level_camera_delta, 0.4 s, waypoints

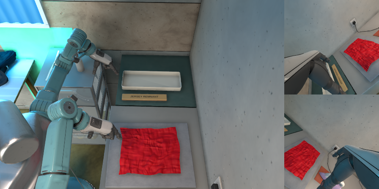R -142 769 396, 0 100 0, 100 0 -6, 72, tips 15 -12 123, 16 105 124, 6 44 74. L -183 816 779, -1 100 -1, -100 -1 2, 72, tips 15 12 123, 16 -105 124, 6 -44 74. Camera 1194, 0 79 62, 100 0 0

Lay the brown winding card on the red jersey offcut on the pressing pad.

R500500500500500500499t500500500i500500500m500500500 L538534519485457505499t500500500i500500500m500500500
